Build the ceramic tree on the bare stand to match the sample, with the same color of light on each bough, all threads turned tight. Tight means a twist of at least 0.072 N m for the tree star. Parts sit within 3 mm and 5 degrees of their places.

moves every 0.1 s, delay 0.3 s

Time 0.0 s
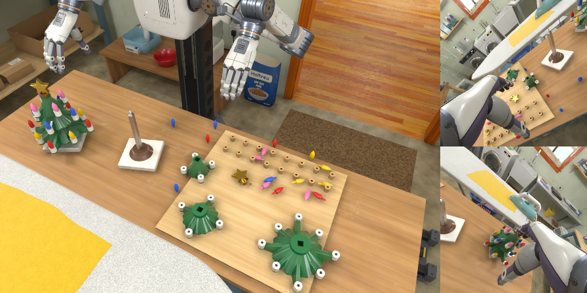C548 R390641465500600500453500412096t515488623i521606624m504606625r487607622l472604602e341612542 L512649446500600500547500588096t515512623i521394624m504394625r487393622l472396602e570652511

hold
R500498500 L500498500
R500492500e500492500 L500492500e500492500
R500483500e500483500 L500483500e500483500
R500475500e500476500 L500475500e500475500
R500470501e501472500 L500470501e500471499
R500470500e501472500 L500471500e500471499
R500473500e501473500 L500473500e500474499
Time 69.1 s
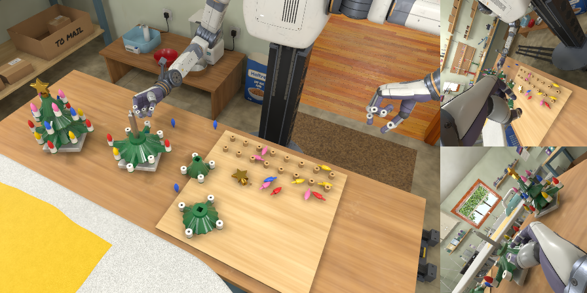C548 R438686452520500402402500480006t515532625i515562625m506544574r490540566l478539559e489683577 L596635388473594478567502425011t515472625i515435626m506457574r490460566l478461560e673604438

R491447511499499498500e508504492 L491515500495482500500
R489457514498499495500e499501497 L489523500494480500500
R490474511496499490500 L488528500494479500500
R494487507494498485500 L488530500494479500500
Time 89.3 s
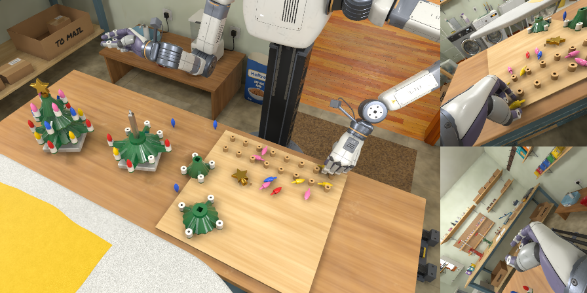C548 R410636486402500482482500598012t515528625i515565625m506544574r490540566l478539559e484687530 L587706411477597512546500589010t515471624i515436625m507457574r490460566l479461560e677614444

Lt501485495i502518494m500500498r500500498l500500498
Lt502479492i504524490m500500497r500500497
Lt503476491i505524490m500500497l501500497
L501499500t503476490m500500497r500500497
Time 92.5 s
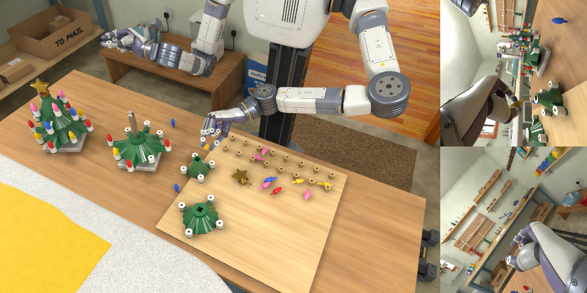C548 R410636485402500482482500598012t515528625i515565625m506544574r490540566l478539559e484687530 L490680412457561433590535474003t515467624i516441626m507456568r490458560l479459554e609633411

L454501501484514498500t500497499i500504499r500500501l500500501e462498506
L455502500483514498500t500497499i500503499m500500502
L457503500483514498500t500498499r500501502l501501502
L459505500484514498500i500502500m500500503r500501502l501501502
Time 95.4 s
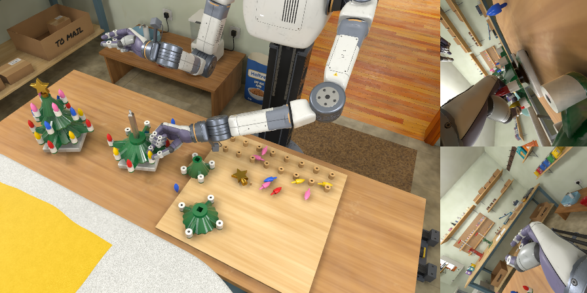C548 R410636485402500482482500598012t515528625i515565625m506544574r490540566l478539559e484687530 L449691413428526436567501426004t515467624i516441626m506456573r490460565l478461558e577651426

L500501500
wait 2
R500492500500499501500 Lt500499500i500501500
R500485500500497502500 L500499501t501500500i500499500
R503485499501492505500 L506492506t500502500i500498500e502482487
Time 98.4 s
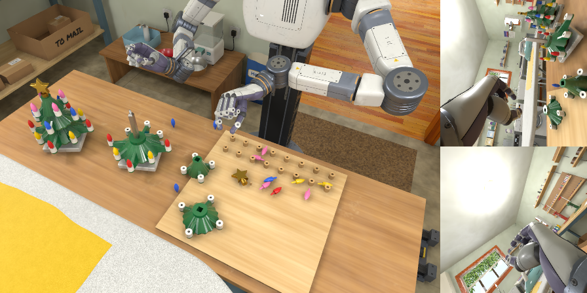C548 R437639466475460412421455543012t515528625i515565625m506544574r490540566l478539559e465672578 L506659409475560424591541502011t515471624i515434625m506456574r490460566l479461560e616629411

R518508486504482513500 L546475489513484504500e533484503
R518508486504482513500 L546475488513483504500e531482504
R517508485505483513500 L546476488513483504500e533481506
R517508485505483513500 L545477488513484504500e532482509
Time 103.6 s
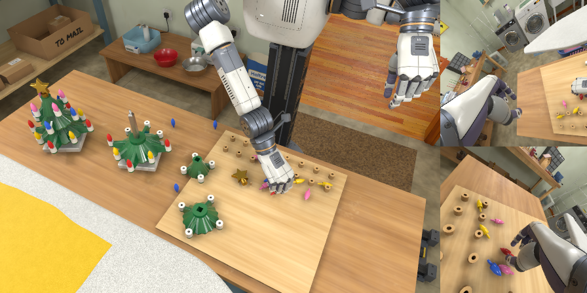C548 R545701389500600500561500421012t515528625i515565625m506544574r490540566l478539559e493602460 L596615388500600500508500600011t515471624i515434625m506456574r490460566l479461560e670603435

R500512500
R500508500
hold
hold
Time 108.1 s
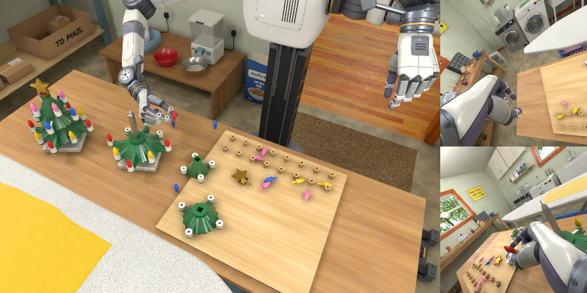C548 R462673437591522465466489406003t515534624i516559625m506544565r490541558l479540553e427636550 L596615388500600500508500600011t515471624i515434625m506456574r490460566l479461560e670603435

R462512523501505490500t501502500m500500503r500500503
R461516523500502495500t501503499i501497499m500500503l501499502
R466521520500501498500t501507498i501493498m500500501l501500501 L500500500
R477522514t501508498i501492498m500500498r500500498l500501498
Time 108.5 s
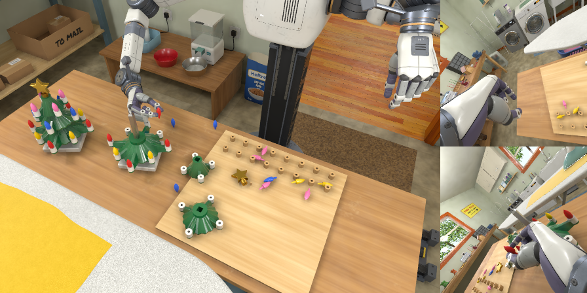C548 R449676444589503454454499411004t515533624i516560625m507544568r490541560l478540555e429638557 L596615388500600500508500600011t515471624i515434625m506456574r490460566l479461560e670603435

R488521507t500509497i501490497m500500497l500500498
R497516502t501510497i502489497m500500497r500500497l500500498
Rt500509498i501492498m500500497r500501497l500501498
Rt501508498i501493498m500500497
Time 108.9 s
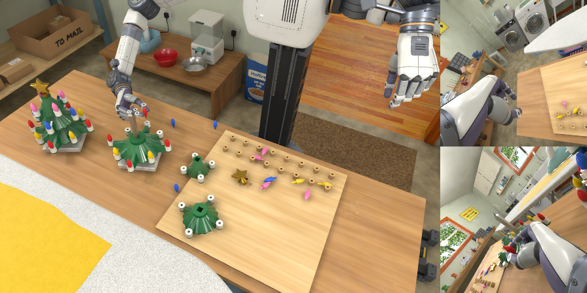C548 R437683451588500453453500412003t515534624i516559625m507544568r490541561l479540555e430639558 L595615388500600500508500600011t515471624i515434625m506456574r490460566l479461560e670603435

Rt501506499i501494498m500501498l500501498
Rt501504499i501496499l501500500
Rt501503499i500497499m500500502r499500502l501499501
R500503500501500499500i500498499m500499504r499499503l501499503
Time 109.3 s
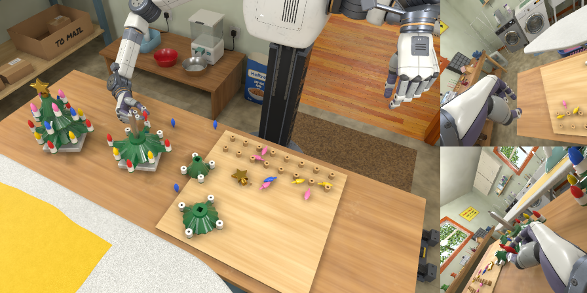C548 R437686452588500453453500412003t515534624i516559625m507544565r490542558l478541553e431641557 L596615388500600500508500600011t515471624i515434625m506456574r490460566l479461560e670603435

R501506500502500498500t501503499m500499504r500499504l500499503
R501509500502500498500t500502500i500498500m500499504r500499503l500499503
R501510500t500504499i500495499
R500511500t500506499i501493498m499500500r500500499l501500500
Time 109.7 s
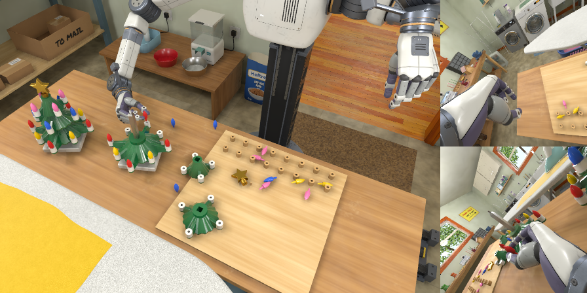C548 R437687452588500453453501412004t515533624i516560625m507544567r490541560l479540554e431641557 L596615388500600500508500600011t515471624i515434625m506456574r490460566l479461560e670603435

R500511500t500505499i501495498l500501498
Rt501504499i501496499l500501499
R500503500t500503499i500498499
Rm500500501r500500501l501500501
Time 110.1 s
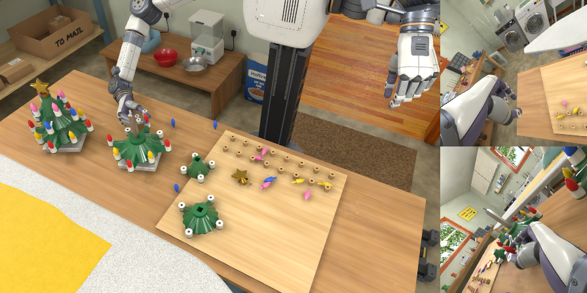C548 R437690452588499453453503412003t515533625i516559625m506543569r490541561l479540556e431643555 L596615388500600500508500600011t515471624i515434625m506456574r490460566l479461560e670603435

Rt500502499i500498499r500500502l501499501
Rm500500502l501499502
Rt500501500i500499500m500500501l500500501
Rt500501500i500499500m500500499r500500499l500501499
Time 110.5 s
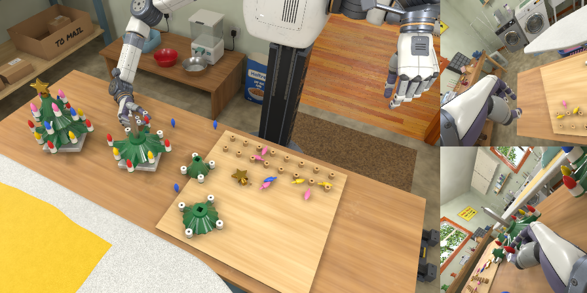C548 R437692452588499453453503412004t515533625i516560625m506544570r490541562l479540556e432645555 L596615388500600500508500600011t515471624i515434625m506456574r490460566l479461560e670603435

Rt500498500i500502500
Rt500496500i500504500
Rt500489500i499511500m500500501r500500501l500500501
Rt500479500i499522500m500500502r500500502
Rt500481500i499520500l500500502
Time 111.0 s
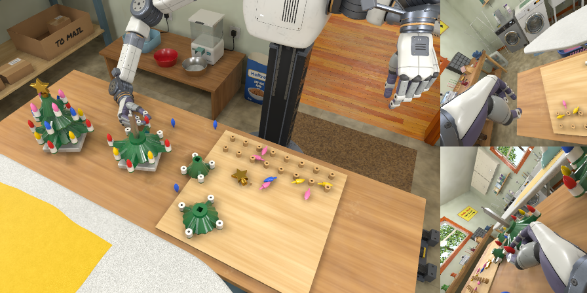C548 R437692452588499453453503412005t515532625i516560625m506544570r490541562l479540556e432644555 L596615388500600500508500600011t515471624i515434625m506456574r490460566l479461560e670603435

Rm500500502r500500502
Rm500500503r500500502l500500501
Rl500500501
Rr500500502
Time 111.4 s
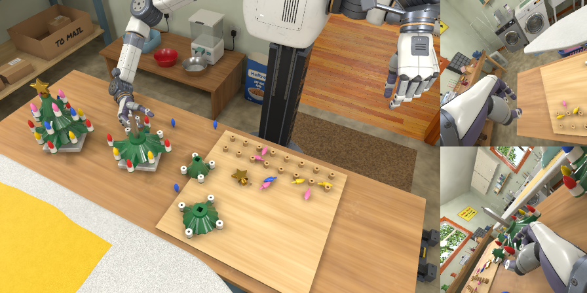C548 R437692452588500453453503412033t515514625i515580626m506544571r490541563l478540557e432644555 L596615388500600500508500600011t515471624i515434625m506456574r490460566l479461560e670603435

Rr500499501l500499501
R500494500
R500483500l501499501
R501467500500502501500
R503452499500505502500
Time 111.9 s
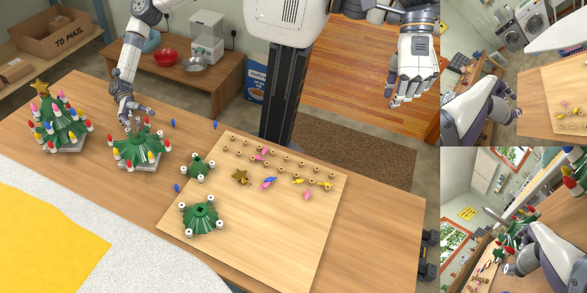C548 R437692452588500453453503412040t515509625i515584625m506544574r490541566l478540559e432644555 L596615388500600500508500600011t515471624i515434625m506456574r490460566l479461560e670603435

R508443496501508504500
R514440492502509505500
R522443485503509506500
R528449477504508507500
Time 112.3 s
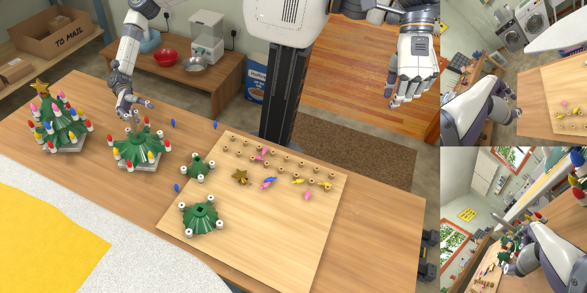C548 R437681451587500450450502413040t515509625i515584625m506544574r490540566l479539559e430638560 L595615388500600500508500600011t515471624i515434625m506456574r490460566l479461560e670603435

R533456468505506508500
R535465462506505508500
R536475457506504508500
R535483453507503509500
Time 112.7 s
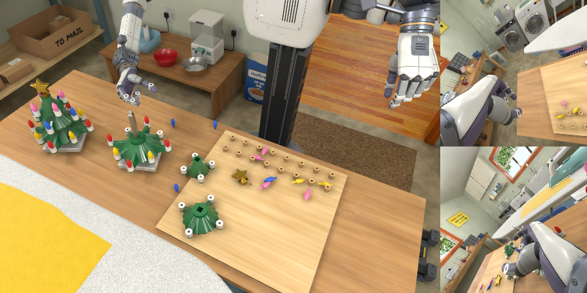C548 R445659446580509441440501420040t515509625i515584625m506544574r490540566l479539559e428626568 L596615388500600500508500600011t515471624i515434625m506456574r490460566l479461560e670603435

R534490450508501510500
R532495448509500511500
R532501446510499512500
R530506444510499513500
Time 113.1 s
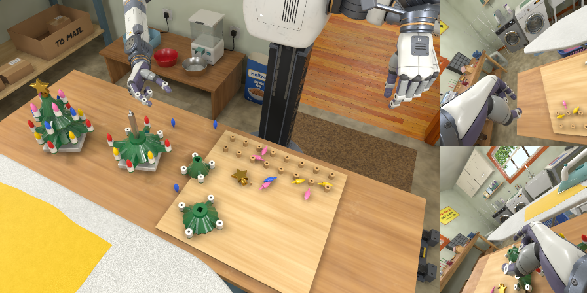C548 R458649430575523438436501423040t515509625i515584625m506544574r490540566l479539559e425625558 L596615388500600500508500600011t515471624i515434625m506456574r490460566l479461560e670603435

R528511444510498513500
R526516444510497514500
R524520445510496515500
R522525447511496515500
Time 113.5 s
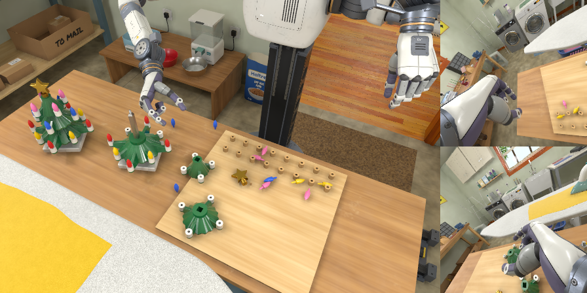C548 R470650409571541443437501422040t515509625i515584625m506544574r490540566l479539559e424619533 L596615388500600500508500600011t515471624i515434625m506456574r490460566l479461560e670603435

R520530449511495516500e536472431
R518535452511495516500e545474433 Le500501500
R516541456511494518500e553478436
R513545462511495518500e553497446
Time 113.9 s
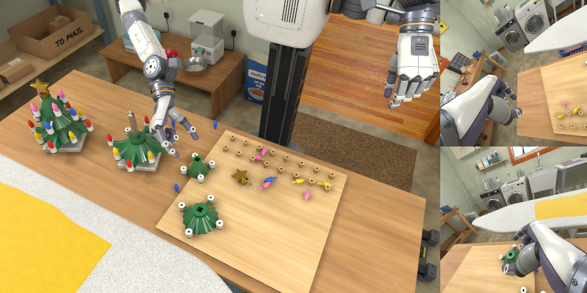C548 R479658389564561453441500419040t515509625i515584625m506544574r490540566l479539559e432611505 L596615388500600500508500600011t515471624i515434625m506456574r490460566l479461560e670603435

R510546470510494518500e546518459
R507547481509495515500e534535474
R504541490507496512500
R501533496505498508500
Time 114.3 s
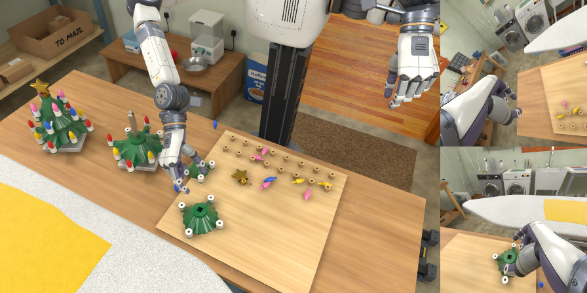C548 R485674372551580468448499415040t515509625i515584625m506544574r490540566l479539559e450603481 L596615388500600500508500600011t515471624i515434625m506456574r490460566l479461560e670603435

R500521499
R500510500
hold
hold
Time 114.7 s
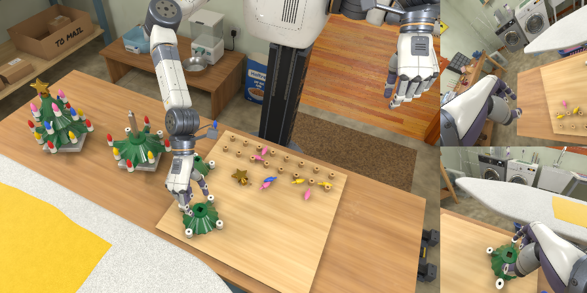C548 R487690367538590479453500412040t515509625i515584625m506544574r490540566l479539559e461614473 L595615388500600500508500600011t515471624i515434625m506456574r490460566l479461560e670604435

hold
R501506500
R502511500
R502514501
R501512500
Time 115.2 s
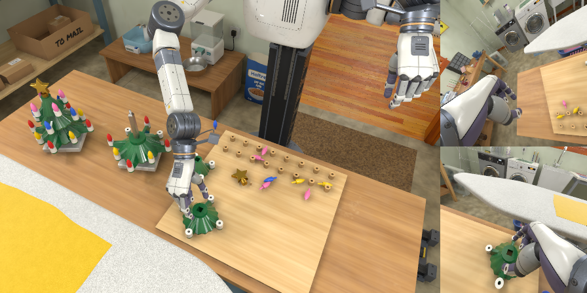C548 R486692367538590480453500412040t515509625i515584625m506544574r490540566l479539559e462616473 L596615388500600500508500600011t515471624i515434625m506456574r490460566l479461560e670604435

R499507500
hold
hold
R500500500t500504500i500495500
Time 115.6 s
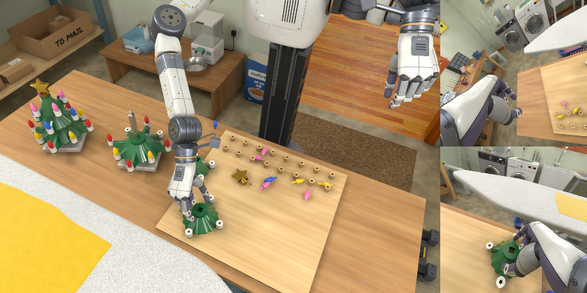C548 R487696367538590480453500412040t515509625i515584625m506544574r490540566l479539559e464619472 L596615388500600500508500600011t515471624i515434625m506456574r490460566l479461560e670604435

hold
Ri500495500
Rt500503500i500495500
Rt500503500i500495500
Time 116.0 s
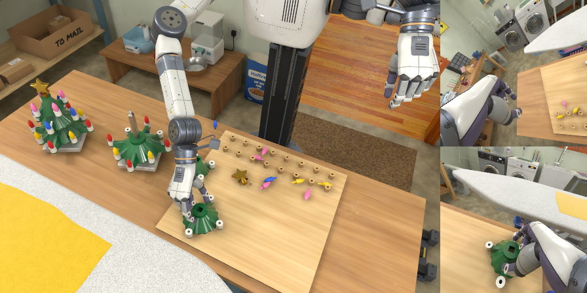C548 R487697367538590480453500412037t515511625i515582625m506544574r490540566l479539559e464620472 L596615388500600500508500600011t515471624i515434625m506456574r490460566l479461560e670604435

Rt500503500i500495500
Rt500504500i500495500
Rt500504500i500495500
Rt500505500i501500500
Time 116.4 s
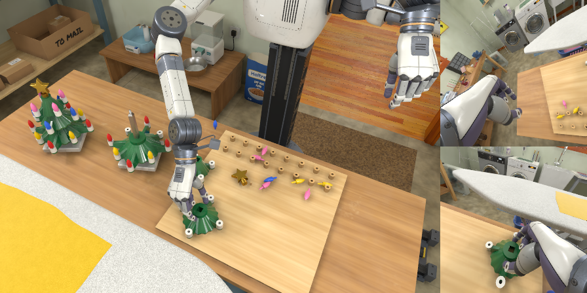C548 R487697367538590480453500412031t515515625i515576625m506544574r490540566l479539559e464620472 L596615388500600500508500600011t515471624i515434625m506456574r490460566l479461560e670604435

Rt500505500i500501500
Rt501505499i501494499
Rt501515496i501482496m500500498r500501498l500500498
Rt502525493i503473492m500500497r500500497
Rt503528492i504471491m500500497r500500497l501500497
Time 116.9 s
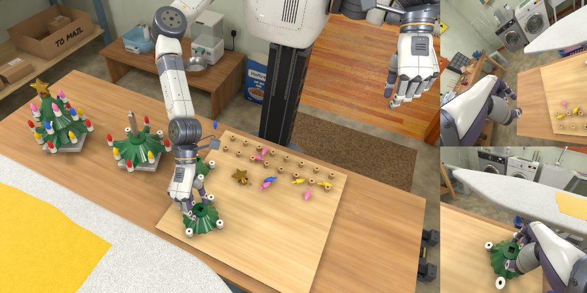C548 R487697367538590480453500412025t515519625i515574626m506544574r490540566l479539559e464620472 L596615388500600500508500600011t515471624i515434625m506456574r490460566l479461560e670604435

Rt502525494i503475493m500500497r500500497
Rt501517496i502484496m500500497r500500497l501501497
R500498500t501513498i501488498m500500497r500500497
R500490500m500500497r500500497l500500498
R499478501500499500500m500500497r500500497l500500498
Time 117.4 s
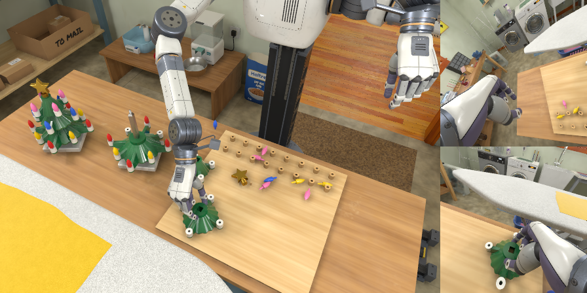C548 R487697367538590480453500412022t515520624i515571625m506544571r490540562l479539556e464620472 L596615388500600500508500600011t515471624i515434625m506456574r490460566l479461560e670604435

R493465507500497500500t501515497i502485496m500500497l500500498e482473508
R486457516500495500500t501518496i502482495m500500497r499501498l500501498e472466516
R477455525500494500500t502521495i503479494
R473457531500494500500t502524494i503477494m500501498l500501499
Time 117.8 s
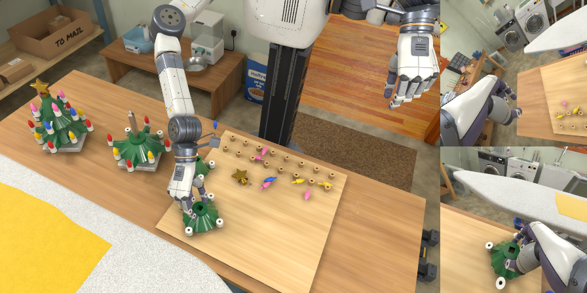C548 R487694367538590480453500412023t515520624i515572626m506544567r491540559l479540554e462618473 L596616388500600500508500600011t515471624i515434625m506456574r490460566l479461560e670604435

R470461535500494500500t502526492i504475492r500501499l500501499
R470463535500493499500t503529492i505472491
R469465536500493499500i505472491r500502499e467483540
R468466537501494500500
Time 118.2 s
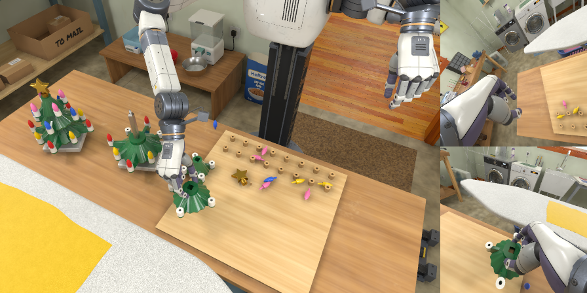C548 R480678375538591482459500409023t515520624i515571625m506544563r490541557l479541552e450605481 L596615388500600500508500600011t515471624i515434625m506456574r490460566l479461560e670603435

R468466537500494500500
R468467537500494500500
R467470538500494500500
R466471538501494500500e482496541
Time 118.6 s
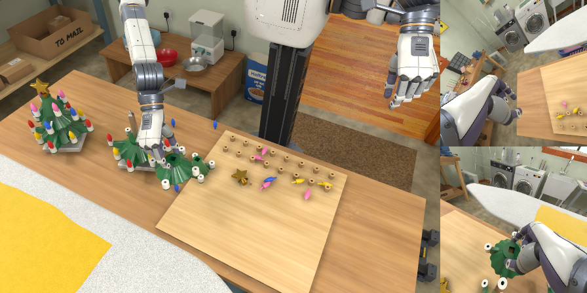C548 R468665389540590485466500406022t514521624i518571626m506545563r490542556l478542551e437598496 L596616388500600500508500600011t515471624i515434625m506456574r490460566l479461560e670604435

R466472538501494499500t505528491e485497540
R466471538500493499500
R466474540500493500500
R465477540500493500500
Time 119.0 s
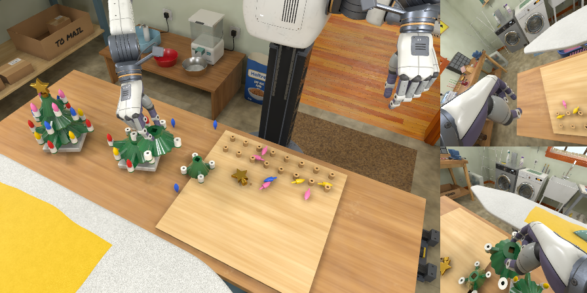C548 R455653404541591488473500404022t514521624i518571626m506545563r490543556l478542551e428596513 L595615388500600500508500600011t515471624i515434625m506456574r490460566l479461560e670604435

R468485537501494500500
R474494530501495499500t505528492
R485505517500496500500
R493511507e499503505
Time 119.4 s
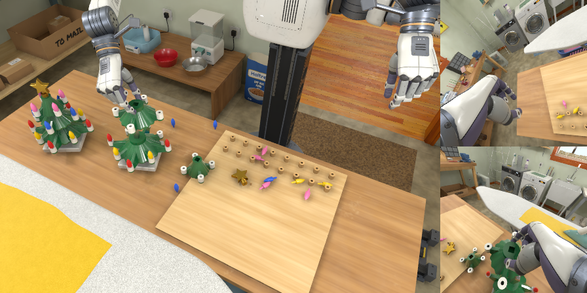C548 R442643419542591492482499402022t514521624i518571626m506545563r490543556l478542551e424597529 L596615388500600500508500600011t515471624i515434625m506456574r490460566l479461560e670604435

R498509501500499500500
R500504500
hold
hold
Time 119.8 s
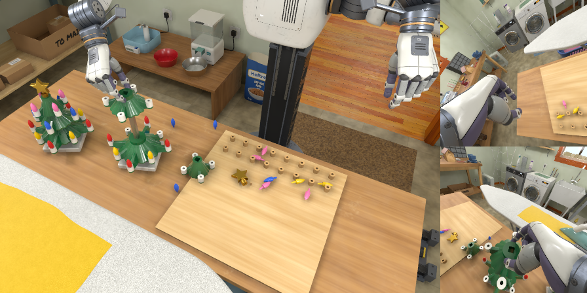C548 R435644427542590494487500401022t515521624i518571626m506545563r490543556l478542551e423599536 L595615388500600500508500600011t515471624i515434625m506456574r490460566l479461560e670604435

hold
R500504500501502501500
R501510500501504502500
R501517500501504502500t505528492
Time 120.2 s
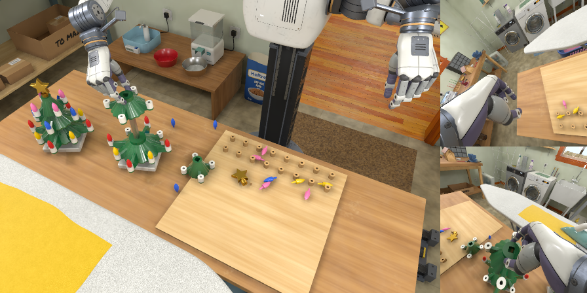C548 R435645427543590494487500401022t516521624i518571626m506545563r490543556l478542551e423599536 L596615388500600500508500600011t515471624i515434625m506456574r490460566l479461560e670604435

R501522500
R500526500
R500528500
R500528501
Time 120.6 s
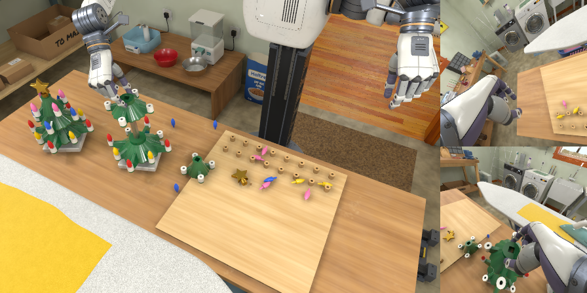C548 R435648427541591494484501401022t516521624i518571626m506545563r490543556l478542551e423600536 L596615388500600500508500600011t515471624i515434625m506456574r490460566l479461560e670604435

R500527501e500508496
R500527500e500508496
R500528500e500508496
R500526500e500508495
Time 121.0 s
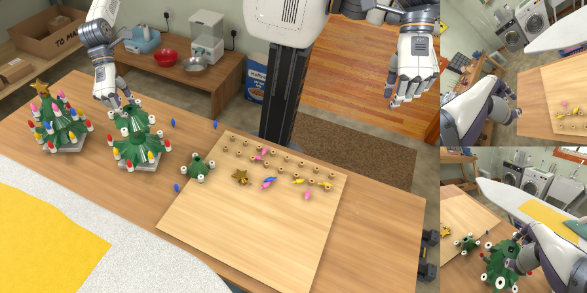C548 R435659427541591494483501401022t517521624i518571626m506545563r490543556l478542551e422604535 L595615388500600500508500600011t515471624i515434625m506456574r490460566l479461560e670604435

R500523501e500508497 Le501498501
R500518501
R501512501
R501506500
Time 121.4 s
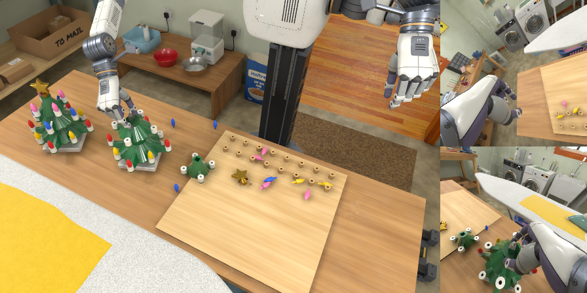C548 R435669427541591494484501401022t517521624i518571626m506545563r490543556l478542551e423607533 L596616388500600500508500600011t515471624i515434625m506456574r490460566l479461560e670604435

R500502500
R500500500
hold
hold
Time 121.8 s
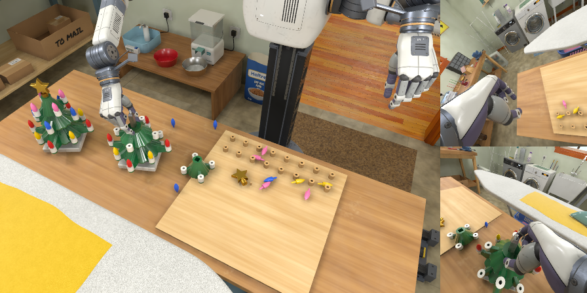C548 R435675427541591494483501401022t517521624i518571626m506545563r490543556l478542551e423609533 L595615388500600500508500600011t515471624i515434625m506456574r490460566l479461560e670603435

R500499500499499500500
R500499500499497500500
hold
hold
hold
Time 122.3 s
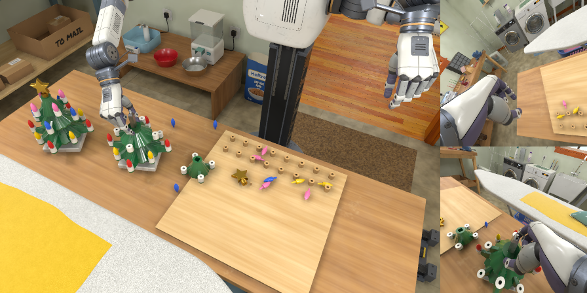C548 R435675427540591494484500401022t517521624i518571626m506545563r490543556l478542551e423609533 L596615388500600500508500600011t515471624i515434625m506456574r490460566l479461560e670603435

R500500500t502515497i500485496
Rt499500500i500499500
Rt500498500i501502500
Rt500497500i501504500
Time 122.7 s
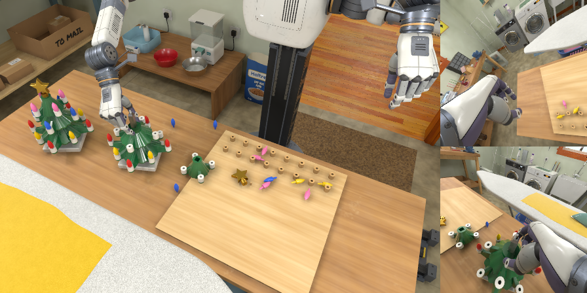C548 R435675427541591494486500401022t517521624i518571626m506545563r490543556l478542551e423610533 L596615388500600500508500600011t515471624i515434625m506456574r490460566l479461560e670603435

Rt500493500i500509500m500499503r500499502l500499501
Rt498493500i498508500m500499506r500497503l501497503
Rt498496500i498504500r500498506l500498505
Rt498500500m500500506r500499504l500499503
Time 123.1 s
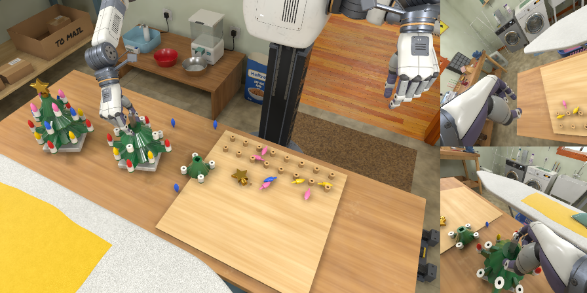C548 R435675427541591494486500401028t517517624i518574626m506545563r490543556l478542551e423610533 L596615388500600500508500600011t515471624i515434625m506456574r490460566l479461560e670603435

R499495501m500500506r500500503l500500502
R496487501i499500500r500500502l500501503
R492476501r500500502
R489468501m500500501r500500502
